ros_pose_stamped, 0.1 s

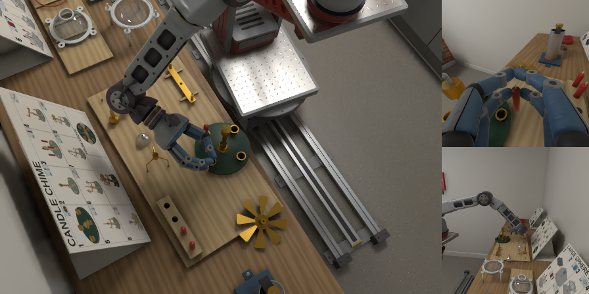R 575 -553 129, 81 52 -28, 55 -84 0, 0, tips 18 -8 146, 18 5 146, -18 13 147, -18 -12 147. Base. Camera 928 -747 1143, -34 22 -92, 39 92 7
pose: {position: {x: 0.5751, y: -0.5534, z: 0.1290}, orientation: {x: -0.766, y: -0.228, z: -0.576, w: 0.170}}
gripper: {position: 0.0000}
thumb: {thumb_x: 0.0185, thumb_y: -0.0075, thumb_z: 0.1458}
index: {index_x: 0.0184, index_y: 0.0055, index_z: 0.1461}
middle: {middle_x: -0.0184, middle_y: 0.0134, middle_z: 0.1469}
ring: {ring_x: -0.0184, ring_y: -0.0123, ring_z: 0.1472}
base: {forward: 0.0000, left: 0.0000, turn_left: 0.000}

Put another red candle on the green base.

pose: {position: {x: 0.5589, y: -0.5308, z: 0.1300}, orientation: {x: -0.736, y: -0.313, z: -0.553, w: 0.235}}
thumb: {thumb_x: 0.0185, thumb_y: -0.0048, thumb_z: 0.1449}
index: {index_x: 0.0184, index_y: 0.0026, index_z: 0.1442}
middle: {middle_x: -0.0184, middle_y: 0.0063, middle_z: 0.1442}
ring: {ring_x: -0.0184, ring_y: -0.0039, ring_z: 0.1444}
base: {forward: -0.0001, left: 0.0000, turn_left: 0.000}
